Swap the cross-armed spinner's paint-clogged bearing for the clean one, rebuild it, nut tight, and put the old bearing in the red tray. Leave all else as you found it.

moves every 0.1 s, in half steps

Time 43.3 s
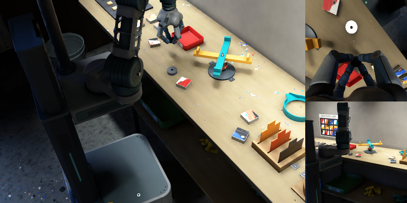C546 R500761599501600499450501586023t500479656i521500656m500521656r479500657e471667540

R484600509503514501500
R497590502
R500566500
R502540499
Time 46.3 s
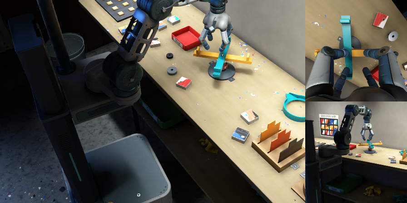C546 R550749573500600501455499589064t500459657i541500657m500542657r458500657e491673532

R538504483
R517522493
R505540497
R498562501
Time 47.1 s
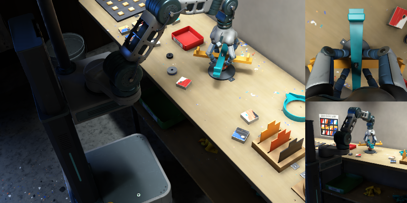C546 R555766571500600500455500589064t500459657i541500657m500542657r458500657e497678534

hold
hold
hold
Rt500511500i490500500m500489500r511500500
hold
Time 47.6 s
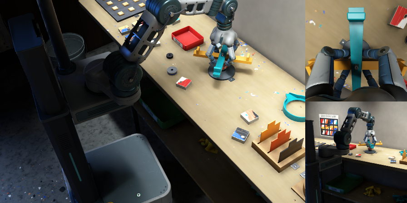C546 R555767571500600500455500589061t500461657i540500657m500540657r460500657e497678534

Rt500512500i489500500m500489500r512500500
Rt500499500i496500500m500500501r505500500
Rt500504498i495500498m500494498r506500498
Rt500512495i483500493m500482493r517500493
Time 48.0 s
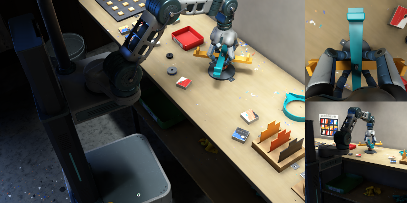C546 R555767571500600500455500589049t500467658i534500658m500534658r467500658e497678534

Rt500520492i473500488m500472487r527500487
Rt500520491i471500486m500470485r529500485
hold
Rm500471486
Rr528500486
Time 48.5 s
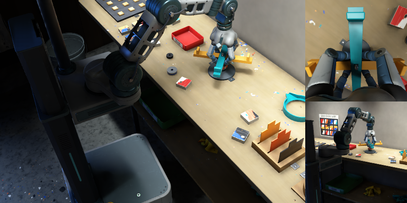C546 R555767571500600500455500589044t500469656i532500657m500533657r469500657e497678534

Rt500518492
hold
R498490501
R498472501
R500448500
R500424500
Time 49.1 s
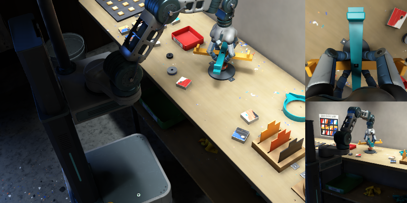C546 R555763571500600501455500589045t500469656i532500657m500533657r469500657e496676533

R499420498
R499436498
R499462491
R499484478498498501500
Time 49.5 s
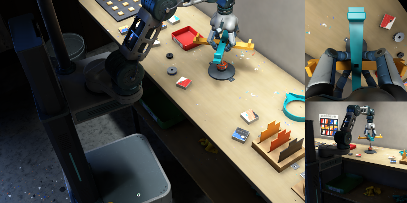C546 R555749570501600501455500589044t500469656i532500657m500533657r469500657e493672532

R496496449500494500500e488500470
R493498419500490500500
R490498395500488500500
R492500389500484500500
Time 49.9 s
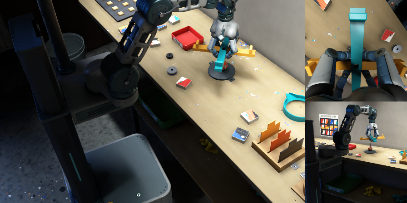C546 R553748554501600500449500586044t500469656i532500657m500533657r469500657e489671523

R491500388500482500500
R490498383500480500500
R490500386500482500500
R491506392498486501500
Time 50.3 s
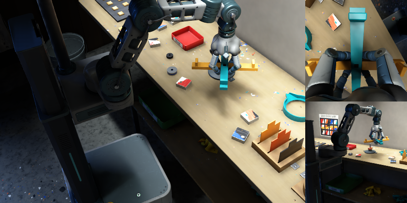C546 R551748530501600501438500578044t500469656i532500657m500533657r469500657e483668512

R492522410498490501500
R494544437500494500500
R498566464500496500500e507520484
R500582488e516526495
